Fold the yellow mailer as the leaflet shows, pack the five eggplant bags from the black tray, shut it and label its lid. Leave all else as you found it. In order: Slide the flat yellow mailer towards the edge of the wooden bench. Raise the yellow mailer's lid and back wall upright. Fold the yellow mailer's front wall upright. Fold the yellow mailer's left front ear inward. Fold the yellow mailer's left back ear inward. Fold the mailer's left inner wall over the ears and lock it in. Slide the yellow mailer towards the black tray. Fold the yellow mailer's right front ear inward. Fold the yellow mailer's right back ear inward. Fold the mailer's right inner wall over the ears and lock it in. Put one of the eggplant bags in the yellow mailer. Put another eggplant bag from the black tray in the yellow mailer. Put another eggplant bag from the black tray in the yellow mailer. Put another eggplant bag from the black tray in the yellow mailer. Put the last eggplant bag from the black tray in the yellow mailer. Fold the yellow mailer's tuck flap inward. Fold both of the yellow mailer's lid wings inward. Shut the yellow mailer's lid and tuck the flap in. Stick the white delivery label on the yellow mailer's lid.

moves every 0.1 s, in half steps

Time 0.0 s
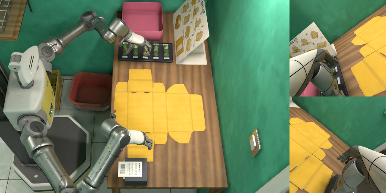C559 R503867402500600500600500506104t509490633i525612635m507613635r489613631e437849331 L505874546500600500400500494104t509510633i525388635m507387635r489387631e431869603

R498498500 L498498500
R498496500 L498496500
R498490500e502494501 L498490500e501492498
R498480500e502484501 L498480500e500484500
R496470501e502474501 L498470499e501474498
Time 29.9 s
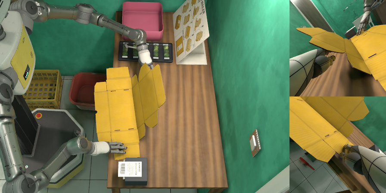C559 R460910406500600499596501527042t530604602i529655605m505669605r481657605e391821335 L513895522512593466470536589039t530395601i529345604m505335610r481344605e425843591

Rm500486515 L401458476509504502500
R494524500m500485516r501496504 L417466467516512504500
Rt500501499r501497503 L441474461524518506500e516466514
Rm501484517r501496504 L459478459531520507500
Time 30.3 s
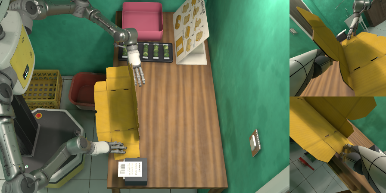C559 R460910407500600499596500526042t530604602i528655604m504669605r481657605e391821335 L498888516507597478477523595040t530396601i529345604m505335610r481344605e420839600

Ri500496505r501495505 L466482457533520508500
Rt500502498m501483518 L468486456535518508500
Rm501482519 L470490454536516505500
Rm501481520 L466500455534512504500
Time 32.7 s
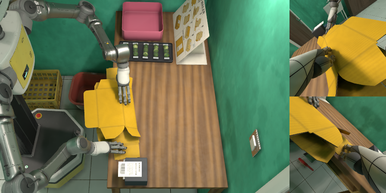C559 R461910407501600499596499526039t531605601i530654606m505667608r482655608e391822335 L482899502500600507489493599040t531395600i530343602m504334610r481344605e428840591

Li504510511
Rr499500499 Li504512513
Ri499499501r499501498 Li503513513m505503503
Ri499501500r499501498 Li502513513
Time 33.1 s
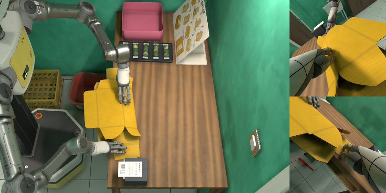C559 R461910407501600499596499526039t531605601i529654605m505667608r482655608e391822335 L482899502500600507488493599040t530395601i531344603m505335611r481344605e428840591

Ri499499502r499501497 Li502514514
Ri500500501r499501497
Ri500500499r499502495 Li501513513m505502502
Ri500501499m500472524r499503494 Lt498509509
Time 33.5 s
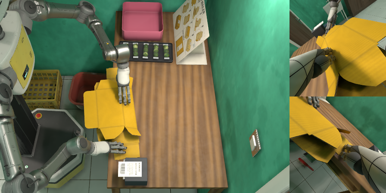C559 R461910407501600499596499526040t531605601i529655605m505667608r481656606e391822335 L482899502500600508489492599040t530396602i530344604m505335611r481344605e428840591

Rr499503493 Li501514513
Rr499501498 Lt498509509
Rr500498504 Li500514513m505501502
Ri500500499m501470525r500498504 Lt498508508
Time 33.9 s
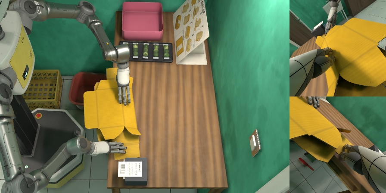C559 R460910407501600499596500527041t531605601i529656604m505668607r480657604e391822335 L482899502500600508489492599041t530397603i530345604m505335611r481344605e428840591

Rr501498503 Li500513513m505501501
Ri500499500r500500501 Li499513513m505501501
Rm501470525 Lm505499499
Ri500500501 L495526505m504501500
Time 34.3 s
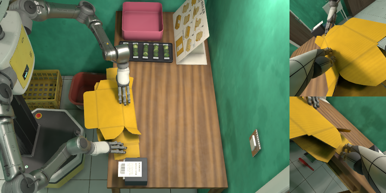C559 R460910407501600499596500526040t531605601i529655604m505668607r481657605e391822335 L482899502500600508489492599042t530397603i530345604m505334610r481344605e428840590

Rm500469525 Li499514514m504502502
L498526507
L498526507i499514514m504502501
Li498513513
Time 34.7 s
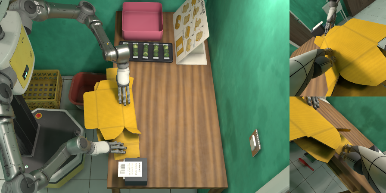C559 R460910407501600499596500527040t531605601i529655604m504667608r481657605e391822335 L481900502500600508490492599042t530398603i530345605m505334610r481344605e428840590

Rm501470525
Li498512512
Lm504500501
hold
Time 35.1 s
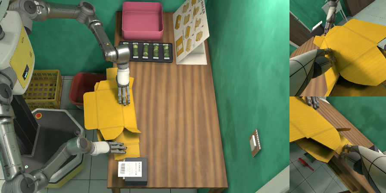C559 R460910407501600499596500527040t531605601i529655604m505668608r481657605e391822335 L481900502499600509490491599042t530398603i530345604m505334609r481344605e428840590

Lt499504504
Rr501499500 L498522507m503503503
Lt499503503i498512511
Rr501500499 L498522507t500501502i497512511
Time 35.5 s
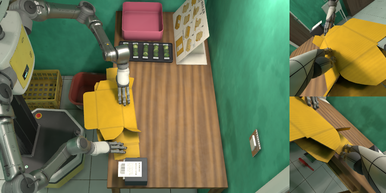C559 R460910407501600499596500527040t531605601i529655604m505668608r481656605e391822335 L481900502499600509490491599043t530398603i530345604m505334609r481344605e428840590

L498524507t500500501i497513512m503503504
Rr499500500 Li497514513
Rr499500501 Lt499503503
L500520506t499504504m503504505
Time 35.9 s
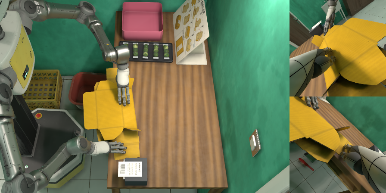C559 R460910407501600499596500527040t531605601i529655604m505668607r481657605e391822335 L481901502500600509490491599042t530397603i530345604m505333609r481344605e428840590

Lt499503503
Li496514513m503504505
Rr500500499 Lt499503503m503504504
Rr500501499 Lm503503504
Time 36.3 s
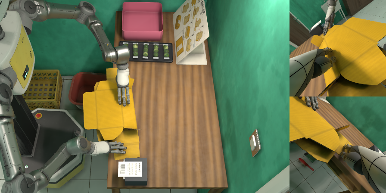C559 R460910407501600499596500527040t531605601i529655604m505668607r481657605e391822335 L481901502500600510490490599043t530399604i530345605m505334609r481344605e428840590

Rr501500500
Rr500500501 Lt500502502m502504504
Lt500500501i495514513m502504505
Lt500499499m502504503
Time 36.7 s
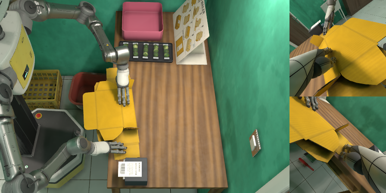C559 R460910407501600499596500527040t531605601i529655604m505668607r481657605e391822335 L481901502500599510491490599044t529399605i529346605m505333609r481344605e428840590

Rr500501499 L504502507
Rr500501498 L515466509t501496496m502504504
Rm500469525 L530432513509500502500m502504504
L549422521498500500500i498510508m500499498
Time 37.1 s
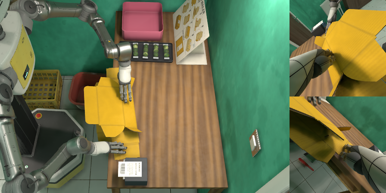C559 R461910407501600499596499527040t531605601i529655604m505667608r481656606e390822335 L485892504499599512491488599030t530396602i525358617m507341618r481344605e431836590

Rr500501499 L555438531485496498500i501500500m498496495
L549472545474492496500i503490491
L538500559468486496500i504486488m498495494
Rr500502497 L531514566466482496500i503489490
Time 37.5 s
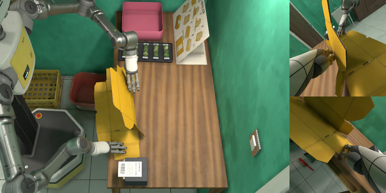C559 R461910407501600499596499527040t531605601i529655604m505667608r481657605e390821335 L494887513502600493484507598035t530395601i528348608m505339616r481344605e428833597

L533520574468478496500i501495494
Rm501470524 L540526583471474493500m500496495
L539528581478474493500i500499499
Rr500502497 L525518551489484497500m500496495
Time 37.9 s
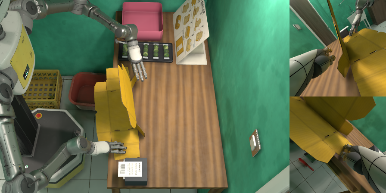C559 R461910407501600499596500527040t531605601i529655604m504667608r481657606e390821335 L501892528509597475469526591037t530395601i529345604m505339615r481344605e417837604

Rm501471524 L510506516498494499500
Rr500496504
Rr500500499
Rr500501498
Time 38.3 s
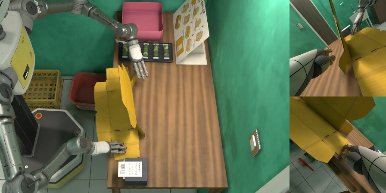C559 R461910407501600499596499527040t531605601i529655604m505667608r481655607e390821335 L502892529509597475468526591038t530395601i529345605m505338615r481344605e416837605

Rr499502497
Rr499501497 L499500496
Rm501472524r499501496 L499500494
hold
hold
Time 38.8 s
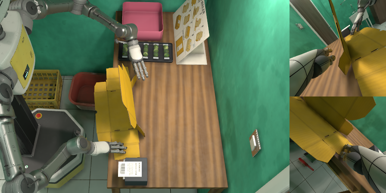C559 R460910407501600499596500526040t531605601i529656604m505668607r480656604e390822335 L502892528509597476468526591038t530395601i529345605m505338615r481344605e416837604

Rr500501499
Rr500500501 L500500500
R494516500 L500504533500498500500
R496502499m501470525r501499502 L499510579500496500500
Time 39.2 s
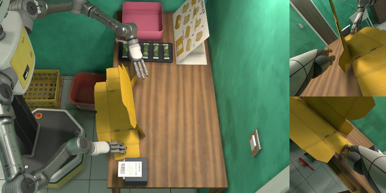C559 R460910407501600499596500526040t531605601i529655604m505667608r480656604e390821335 L502892530509597476467526591038t530395601i529345605m505338615r481344605e415837605

R498490500 L495510611500494500500
R498484500 L490504616502494501500
R492468502498500515500 L463490592505492503500e455466549
R481450505499500511500m500476516 L428476558507488504500e435452562
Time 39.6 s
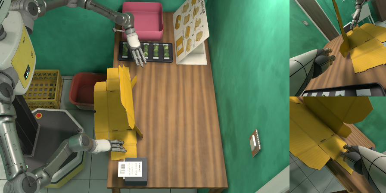C559 R461903407496600498596505526030t531605601i529655604m506646627r481656605e393816334 L497893554509597478462524589038t530395601i529345605m505338615r481344605e406833614

R464446528502496500500m499484510 L398470530509486504500
R450456556506492484500m499505497 L386472515509486504500
R441472577508492475500m499521485 L382482505509488504500
R439480586510490473500m500521485e466566513 L380492498510490506500
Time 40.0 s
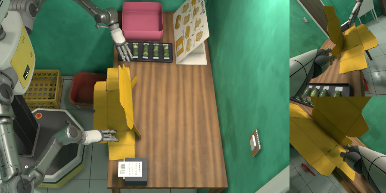C559 R451895418508600503595492530032t531605601i529655604m505650624r481656605e388818333 L474888556509599486453517587038t530395601i529345605m505338615r481344605e388820626

R440482588509490471500m500515488e468572519 L381500493512492507500
R442482587509490471500m500510490 L382500491512492507500
R456486563507492478500m500508492 L416498493
R477494531 L460500496503498503500
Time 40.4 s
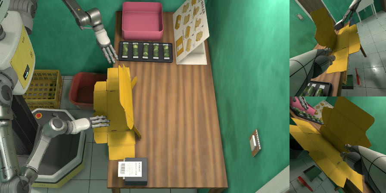C559 R441892433524597509590474536039t531605601i529655604m505665611r481656605e381832336 L454888555506600492448510585038t530395601i529345605m505338615r481344605e374813631

L493502498
hold
R500500500502500500500
hold
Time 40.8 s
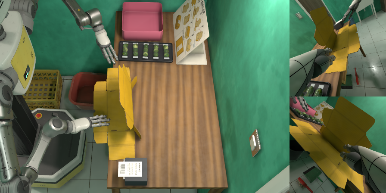C559 R442892433524597509590474535039t531605601i529655604m505666610r481656605e380833337 L454888555505600493448509585038t530395601i529345605m505338615r481344605e374814631

L494498500
L492498502
hold
hold
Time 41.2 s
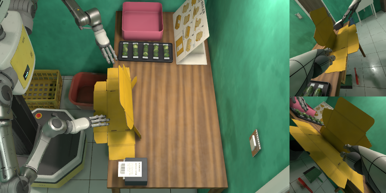C559 R441892433525596509590474535039t531605601i529655604m505666610r481656605e380833337 L453888555505600493448509585038t530395601i529345605m505338615r481344605e373813631

hold
R498498499t500499501i500499501
Rt497488512i499493507m500496504
Rt490456530i498484516m501484513r501493507
Rt484419535i497468525m502471520r504486513
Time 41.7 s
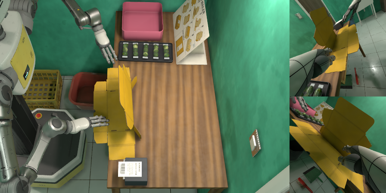C559 R441892433525596510590474535052t525582621i528645615m505656619r482653609e380833337 L453888555505600493448509585038t530395601i529345605m505338615r481344605e373813631

Rt483406523i497468522m502459520r506468522
Rt487423505m501466512r506473517
Rt493455495i499486506m500476505r504473512
Rt497481496r502485505
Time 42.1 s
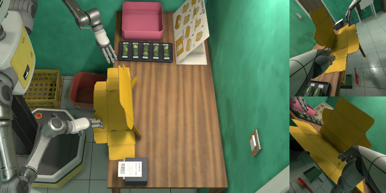C559 R441892433525596509590474535104t509493634i525615634m506616635r489619630e380833337 L453888555505600493448509585038t530395601i529345605m505338615r481344605e373813631

Rm500495501
R498498507501502498500t500503500i500495501m500496500r500495501 L498500499
R493496537500504485500t501508501i500492501m500494501r500494500 L495502495
R488492567501506471500t502511500i500490500m500491500r500491500 L489506490502502500500
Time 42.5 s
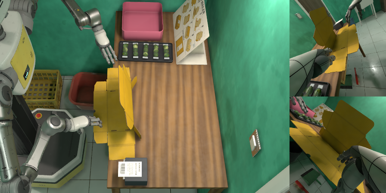C559 R441891438531595510588468534096t510496634i525607636m506609635r489610631e379837339 L453888554505600493448509585038t530395601i529345605m505338615r481344605e373813631

R484490584503506462500t502511500i500490500m500490500r500490500e485604570 L489506488502502501500
R484490584503506462500t502510500i500490500m500489500r500489500e485598578 L489506488502502501500
R486490584503506462500t502510500i500490500m500489500r500489500e486590582 L489506490502502501500
R485494580503506464500t502511500i500489500m500489500r500489500e484582583 L489508488
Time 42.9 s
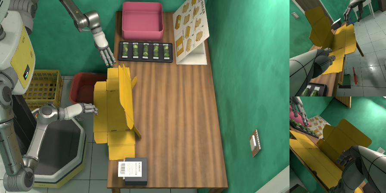C559 R439889455555583510578444529069t512509634i525594635m506596635r489596631e376857354 L451890552503600494449506586038t530395601i529345605m505338615r481344605e373816630

R487500571505506462500t502511500i500489500m500489500r500489500e486566574 L489506488502502501500
R488508559505504462500t502510500i500489500m500489500r500489500e490550565 L488506486
R490518544505504464500t501509500i500489500m500489500r500489500e494534549 L488506486502502501500
R491528531505502464500t501509500i500489500m500489500r500489500e500526539 L488506486
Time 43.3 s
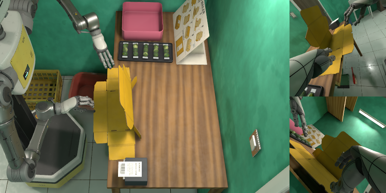C559 R437890466575565510562425524044t514521634i525580635m506582635r489582631e373868368 L449892550502600496450505587038t530395601i529345605m505338615r481344605e373819630

R495536520503500464500t501509500i500495500m500489500r500489500e506518532 L488506486502504500500
R495542512503500462500t500502500i500495500m500495500r500495500e512516530 L488506486502504500500
R497546503505500464500t500502500i500497500m500496500r500496500 L491506488502502501500
R496550499505500464500t500499500i500499500m500499500 L489506488502502501500
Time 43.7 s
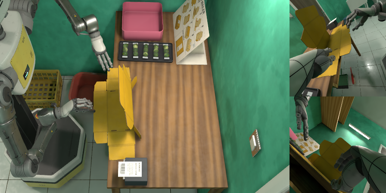C559 R437899469590542511539410520031t515526634i525574635m506574635r489574631e374872375 L447894548502600497452503588038t530395601i529345605m505338615r481344605e373822629

R498552499503500464500t500507499i500496499m500497499 L489506488502502501500
R498546499502500467500t500501500i500499500m500499500 L489506488
R498528499501498481500t500501500i500499500
Rt500507498i500496499m500498499
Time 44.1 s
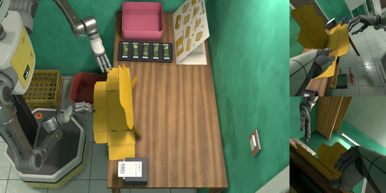C559 R437906469596524513521404519028t515528634i525572635m506572635r489573631e376876383 L446895546501600498453502588038t530395601i529345605m505338615r481344605e373824628

R498500499500500500500t500500501i500501500m500501500
Ri500501500m500501500 L497498497
Rt499496501m500501501
R500498498
hold
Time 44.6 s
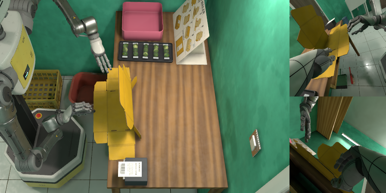C559 R437906469596524513521404519028t515529634i525572635m506573635r489573631e376876383 L445895546501600498453502588038t530395601i529345605m505338615r481344605e373824628

L500498498
R499498496
L500498498
hold
hold
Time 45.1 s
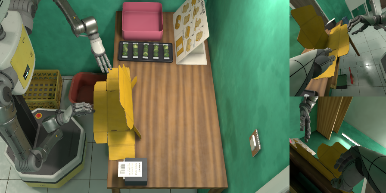C559 R437906469596524513521404519028t515528634i525572635m506572635r489573631e376875382 L446895546501600498453502588038t530395601i529345605m505338615r481344605e373824628

R498500500500502500500i500501500m500499500
R494500508500506500500t501504500i500497500m500496500r500496500
R496498516500512500500t501505500i500496500m500495500r500495500
R522498515m500495500r500495500
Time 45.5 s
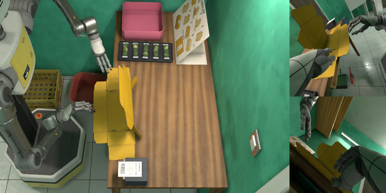C559 R437906470597524508522404518022t515531634i525570635m506569636r489570631e375877385 L446895546501600498453502588038t530395601i529345605m505338615r481344605e373824628

R553500507t501504500i500496500m500495500r500495500
R575500502i500496500m500495500r500495500 L500498498
R572498500t500503500i500496500m500495499r500495500
R544498501t500503500i500496500m500495499r500495500
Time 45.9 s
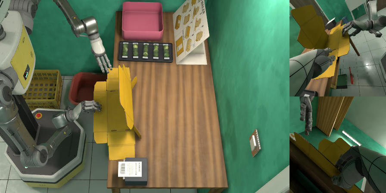C559 R451906472597524507522404518012t516536634i525565635m506562635r489563631e381877389 L446895546501600498453502588038t530395601i529345605m505338615r481344605e373824628

R515496500500502502500t501503500i500496500m500495500r500495500
R500492498500502515500t501503500i500496500r500495500
R500484498499500529500t501503500i500496500m500496500r500495500
R501480498499500537500t501503500i500496500m500496500r500496500
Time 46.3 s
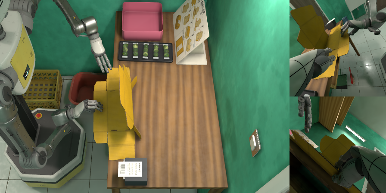C559 R452904472593537506535408518004t517539634i525560635m506558635r489557632e381876386 L446895546501600498453502588038t530395601i529345605m505338615r481344605e373824628

R503480497499500537500t500499500i500496500e488490470
R504480499499500537500t500504499i500498499m500499499r500497500
R504482499499500537500t502517494i498492496m500496497
R506482499499500537500t504529488i497487494m500493496
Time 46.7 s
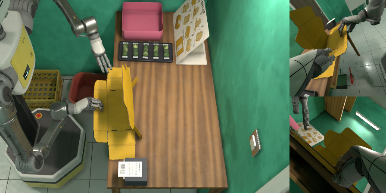C559 R453902472581558505556419519004t517539634i525560635m506558635r489554632e378875381 L446895546501600498453502588038t530395601i529345605m505338615r481344605e373824628

R508482498499500537500t503530487i497484493m499490495
R513484501497500538500t503526489i497483493m499489495r500495498
R517486502497500538500t502525489e515502509
R524486504498502540500t502525489e529502515
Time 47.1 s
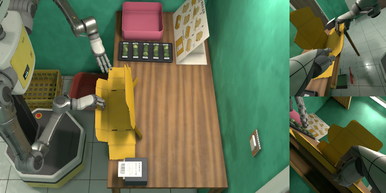C559 R455899472564577504575437521000t517542633i523559635m506558635r489553631e378875381 L446895546501600498453502588038t530395601i529345605m505338615r481344605e373824628

R530488505500504539500t502525489i499484493r500497499e537502524
R531488507500504539500t502525489r500498499e545500530
R531490507498504540500t502525489
R531490507498504542500t502526488
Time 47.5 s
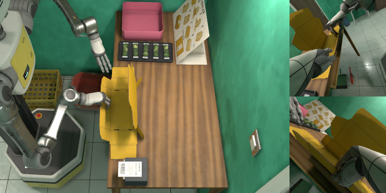C559 R461898474539592502590462520000t517542633i524559635m506557635r489553631e386875386 L446895546501600498453502588038t530395601i529345605m505338615r481344605e373824628

R533490508500504541500t502526488
R533490506500502539500t502525488
R534492506500502539500t501525489e568482532
R534494506500504539500t501525489e569478534
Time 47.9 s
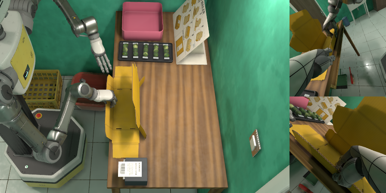C559 R467896476512599501598488518000t517542633i524558635m506557635r489553631e397873393 L446895546501600498453502588038t530395601i529345605m505338615r481344605e373824628

R534496506500504541500t501525489
R534496506500502541500t501525489
R534496504500502539500t501525489
R527498501500502539500t501525489
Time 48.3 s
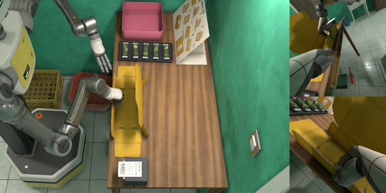C559 R473896477485599500598515516000t517542633i524558635m506557635r489553631e409868400 L446895546501600498453502588038t530395601i529345605m505338615r481344605e373824628

R518500499501500537500t501525489
R510508499500500523500t501525489
R502516500500500508500t501525489i498486494
R496516499t501526489
